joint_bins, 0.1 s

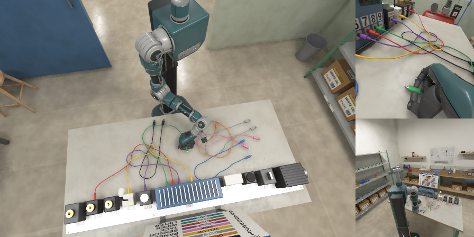R joints 1 0 -17 92 -42 -102 135, 430 -204 -5, 37 -18 -91, -45 -89 0, 0, tips 18 35 105, 19 57 106, 6 43 71, -10 40 63, -21 39 57. Torso joints 807. Base. Camera 618 -411 1142, -31 23 -92, 57 82 1

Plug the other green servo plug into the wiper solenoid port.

128 128 128 128 128 128 128 0 128 128 128 128 128 128 128 128 127 128 128 128 128 128 128 128 128 128 128
